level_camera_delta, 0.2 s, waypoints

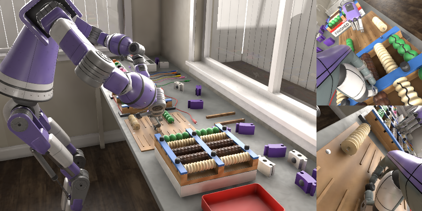R -6 614 1175, 26 96 12, -31 -3 95, 7, tips 18 32 106, 18 63 107, 6 46 63, -10 43 55. L -92 556 1492, 1 100 -1, -33 1 94, 1, tips 17 -36 124, 21 -54 125, 4 -51 123, -12 -50 122. Base. Camera 611, 0 39 92, 100 1 0

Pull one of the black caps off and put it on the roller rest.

R501500501500500500510t499491500i499506500m500498507r500497506 L496517502501501501499t500482494i499509497m500500500r500500500 B500500500
